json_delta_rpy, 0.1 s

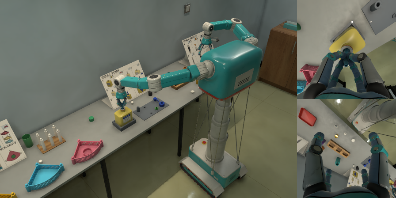R 360 -133 382, 0 1 -100, 0 100 1, 126, tips 0 -73 123, 72 0 123, 0 72 123, -72 0 123. L 400 689 193, 1 1 -100, 19 -98 -1, 7, tips 0 10 123, 11 0 123, 0 -11 123, -10 0 123. Base. Camera -982 1430 1396, 65 -47 -60, -60 -80 -3

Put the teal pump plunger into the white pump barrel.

{"left": {"thumb": {"thumb_x": 0.0, "thumb_y": 2.6, "thumb_z": 0.6}, "index": {"index_x": 2.6, "index_y": 0.0, "index_z": 0.6}, "middle": {"middle_x": 0.0, "middle_y": -2.6, "middle_z": 1.0}, "ring": {"ring_x": -2.6, "ring_y": 0.0, "ring_z": 0.6}}}
